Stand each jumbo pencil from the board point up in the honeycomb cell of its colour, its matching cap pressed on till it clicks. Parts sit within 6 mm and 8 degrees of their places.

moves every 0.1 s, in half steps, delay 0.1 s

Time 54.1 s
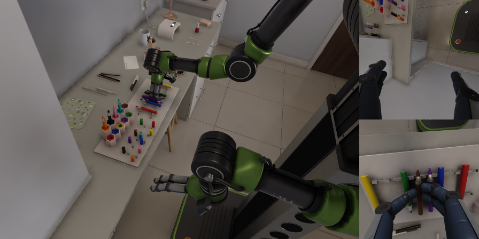C548 R493688454496600494469493405006t500488644i512512645m488511646e566605410 L517646308455588514584547473126t500575645i512426647m488426647e609590279

hold
hold
R501478498t500503499
R501458496499500502500
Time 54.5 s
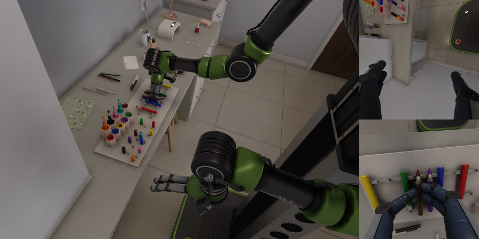C548 R492687454496600494469493405006t500488644i512512646m488511646e566605410 L517646308455588514584547473126t500575645i512426647m488426647e609590279

R496428489486512504500
R493410481472526505500i500497499
R490408475454544507500
R488418471440558511500
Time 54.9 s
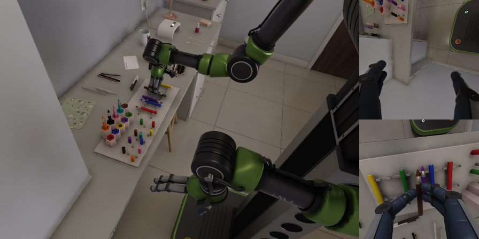C548 R491676451492598484459482410006t500489644i512512646m488511646e567605411 L517646308455588514584547473126t500575645i512426647m488426647e609590279

R487432470430566513500
R487440470427570513500
R486448467424572514500
R485452466424572514500
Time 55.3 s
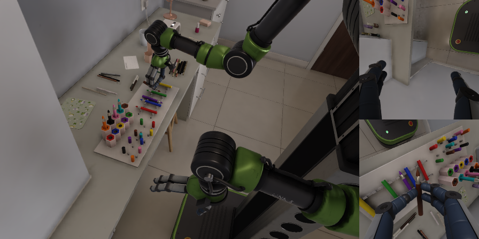C548 R488665445471583453433448448006t500489644i512512646m488511646e565604416 L517646308455588514584547473126t500575645i512426647m488426647e609590279

R485458463423574512500
R483460459423574512500
R482464457423574512500
R480466456423572515500
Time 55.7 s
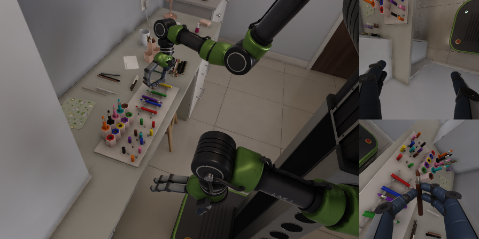C548 R485659439445559441426432501006t500489644i512512646m488511646e568604418 L517646308455588514584547473126t500575645i512426647m488426647e609590279

R479470455423572515500
R477474453423572515500
R474476454423574515500
R474480454424574514500
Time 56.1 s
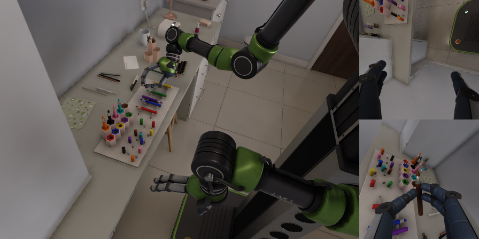C548 R481655433423534447439436547006t500489644i512512646m488511646e576606414 L517646308455588514584547473126t500575645i512426647m488426647e609590279

R474482454424574514500
R473486455424574514500
R469488457423574515500
R466490457425574516500m500498500
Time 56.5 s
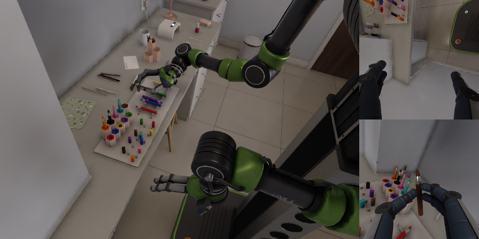C548 R476652426405512472470460587006t500489644i512512646m488511646e585608405 L517646308455588514584547473126t500575645i512426647m488426647e609590279

R460494460427572516500
R455500463433566513500
R450510472451548508500m500497499
R449516479469530505500i500497499
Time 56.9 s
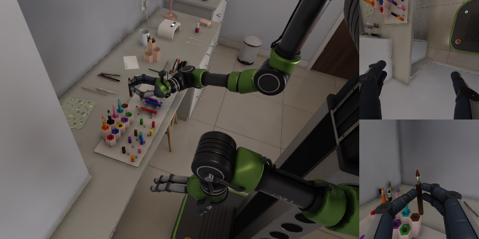C548 R469651422400500505505494600006t500489644i512512646m488512646e591608400 L517646308455588514584547473126t500575645i512426647m488426647e609590279

R460514489
R474508493494506500500
R490502496
hold
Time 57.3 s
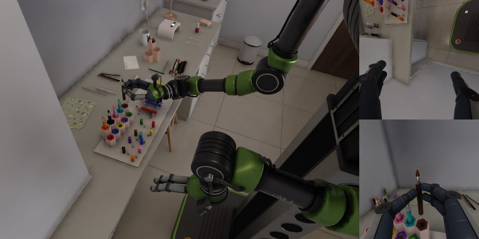C548 R463653420401500511511500599006t500489644i512512646m488511646e588608402 L517646308455588514584547473126t500575645i512426647m488426647e609590279

hold
hold
hold
hold
R501520498503500500500
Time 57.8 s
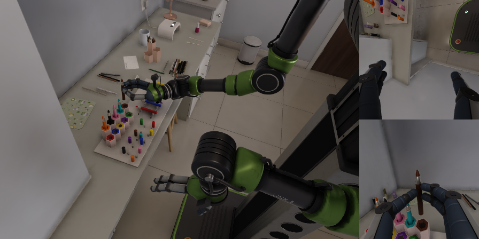C548 R463653420401500511511500599006t500489644i512512646m488511646e588608402 L517646308455588514584547473126t500575645i512426647m488426647e609590279

R500542497
R500560497
R501566498
R500568500501500498500
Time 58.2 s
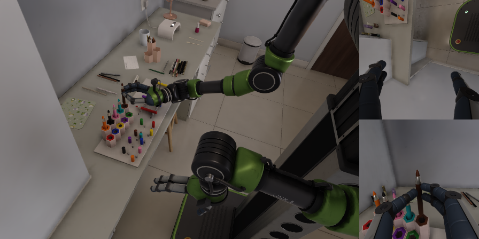C548 R463660420401500511511499599006t500489644i512512646m488511646e584608404 L517646308455588515584547473126t500575645i512426647m488426647e609590279

R500570500
R500560500
R500548500i500498499
R501530498t500501500i500499500m500499500
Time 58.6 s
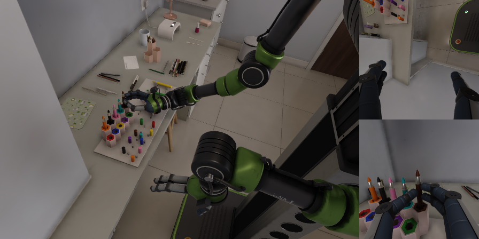C548 R463671420401500511511498599006t500489644i512512646m488511646e575607408 L517646308455588514584547473126t500575645i512426647m488426647e609590279

Rt500499500i500501500m500501500
Rt500498500i500502500m500502500
Rt500497500i500503500m500503500
hold
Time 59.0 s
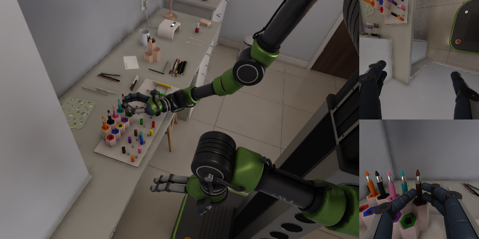C548 R463672420401501511511498599010t500487644i512513646m488513647e573606409 L517646308455588514584547473126t500575645i512426647m488426647e609590279

Rt500497500i500502500m500503500
Rt500498501i500502500
Rt500498501
hold
Rt500499500
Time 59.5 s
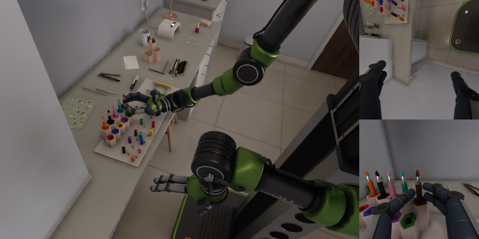C548 R463672420401501511511498599015t500484645i512516646m488516647e573606409 L517646308455588514584547473126t500575645i512426647m488426647e609590279

hold
hold
hold
R518488500
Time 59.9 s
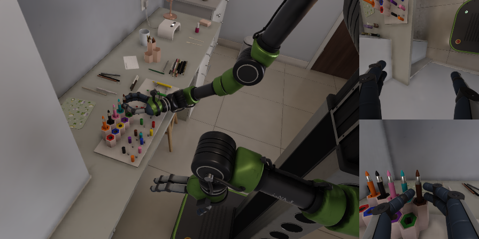C548 R463672420401501511511498599016t500483645i512516646m488516647e573606409 L517646308455588514584547473126t500575645i512426647m488426647e609590279

R535478499498502496500
R551470499496504480500
R557466502493506462500
R557464507489508445500
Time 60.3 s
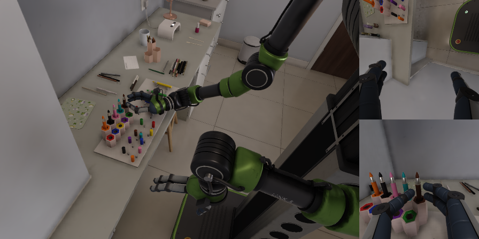C548 R469669420401509512512499599016t500483645i512516646m488516647e586608403 L517646308455588514584547473126t500575645i512426647m488426647e609590279

R550468512485510429500
R542472518484512415500
R536480526482516405500
R531490532482518396500
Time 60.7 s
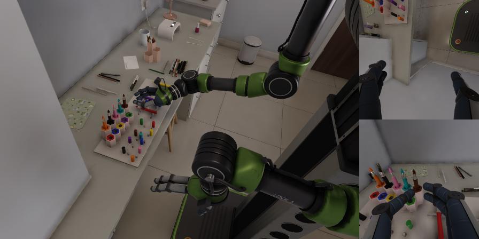C548 R477666422417554513516501599016t500483645i512516646m488516647e599608397 L517646308455588515584547473126t500575645i512426647m488426647e609590279

R525504535481518394500
R521514537481520391500
R517526536481518388500
R511536533481518388500
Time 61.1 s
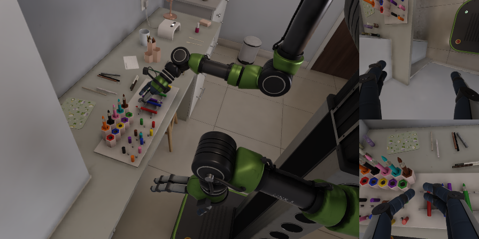C548 R480669426453587512524500597016t500483645i512516646m488516647e588608402 L517646308455588515584547473126t500575645i512426647m488426647e609590279

R506552532481518394500
R503564527484516403500
R503568521488510429500
R502564513493506457500
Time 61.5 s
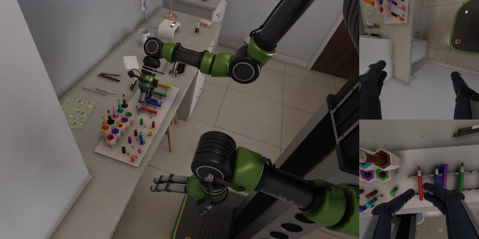C548 R482680431507600504531494595016t500483645i512516646m488516647e563604412 L517646308455588514584547473126t500575645i512426647m488426647e609590279

R503544505
R504524501
hold
hold
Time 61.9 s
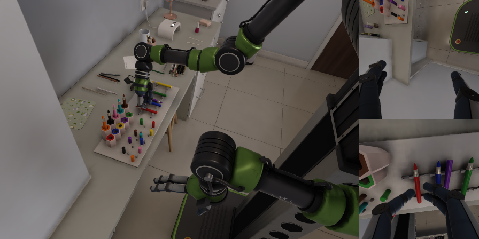C548 R482684431512599503531493595016t500483645i512516646m488516647e557601415 L517646308455588514584547473126t500575645i512426647m488426647e609590279

hold
hold
R501516498
R500530497
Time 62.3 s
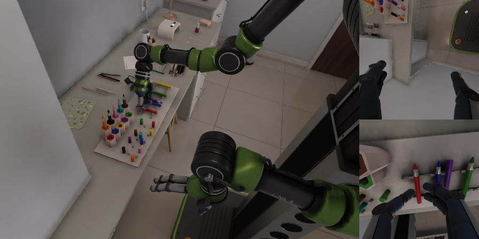C548 R482684431512599503531493595016t500483645i512516646m488516647e557601415 L517646308455588514584547473126t500575645i512426647m488426647e609590279

R503536497
R501532498
R503522497
R501512498t500504500i500497500m500496500
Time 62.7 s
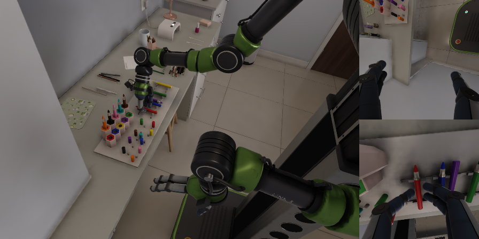C548 R482690431512599503531493595016t500483645i512516646m488516647e555600416 L517646308455588514584547473126t500575645i512426647m488426647e609590279

Ri500496500m500495500
R501502498t500504500i500496500m500495500
Rt500504500i500496500m500495500
Rt500501500i500499500m500498500
Rt500505498i500497499m500495498
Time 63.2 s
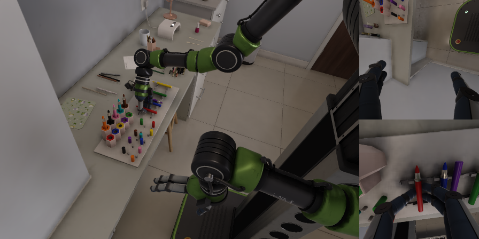C548 R482690431512599503531493595009t500487645i512513647m488512647e554600416 L517646308455588514584547473126t500575645i512426647m488426647e609590279

Rt500509496i500493497m500492496
Rt500510495i500492497m500491496
Rt500510496i500492497m500491496
hold
hold
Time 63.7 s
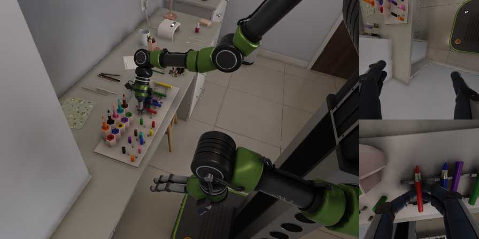C548 R482691431512599503531493595008t500488645i512512646m488512647e554600416 L517646308455588514584547473126t500575645i512426647m488426647e609590279

R501482498
R500462494500500503500
R499434483501500508500
R496414468504498520500
R494402447509496542500
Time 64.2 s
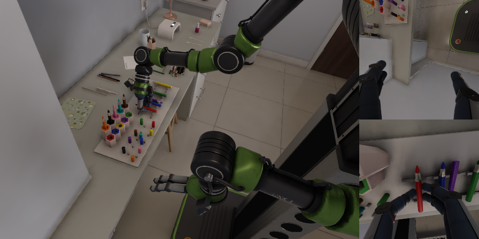C548 R481683429508600504531494595008t500488645i512512646m488512646e559602413 L517646308455588514584547473126t500575645i512426647m488426647e609590279

R489402427513492564500
R485408410517490581500
R480416398518488592500
R474428390519488596500
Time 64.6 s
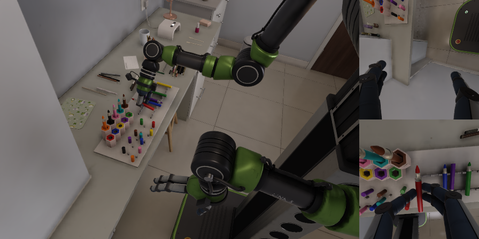C548 R479671419478597510529497596008t500488645i512512646m488512646e581608404 L517646308455588514584547473126t500575645i512426647m488426647e609590279

R467440386519488599500
R462452385519488599500
R460462388518488598500
R464476405516490588500
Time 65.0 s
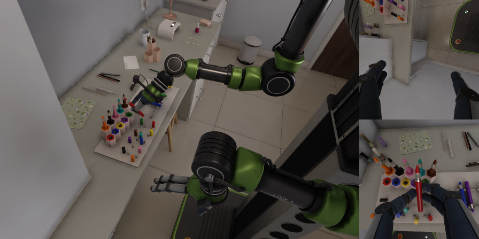C548 R471660400428568515522501598008t500488645i512512646m488512646e599608400 L517646308455588514584547473126t500575645i512426647m488426647e609590279

R468488424515492577500
R470496440513494567500
R468504448514496560500
R460510452512496556500
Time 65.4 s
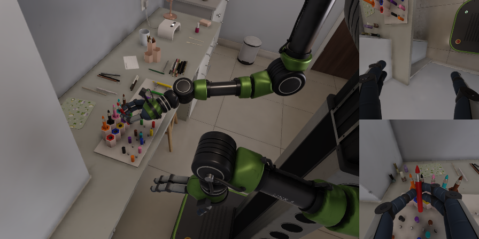C548 R465658388408535515517502599008t500488645i512512646m488512646e600608401 L517646308455588514584547473126t500575645i512426647m488426647e609590279

R452514455512496553500
R447516467510498540500
R447514478
R461510490
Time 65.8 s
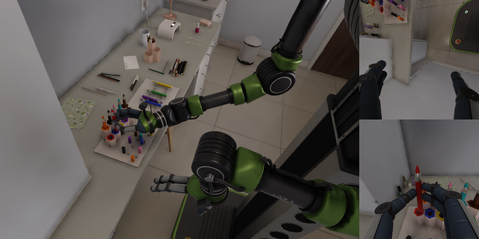C548 R457660382402512515515500599008t500488645i512512646m488512646e588608401 L517646308455588514584547473126t500575645i512426647m488426647e609590279

hold
hold
hold
hold
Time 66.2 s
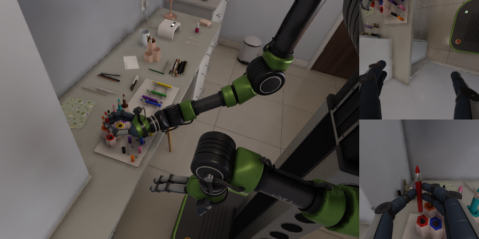C548 R454661381402510515515500599008t500488645i512512646m488512646e584608400 L517646308455588515584547473126t500575645i512426647m488426647e609590279

hold
R498524499503500500500
R497548500507500501500
R498564499
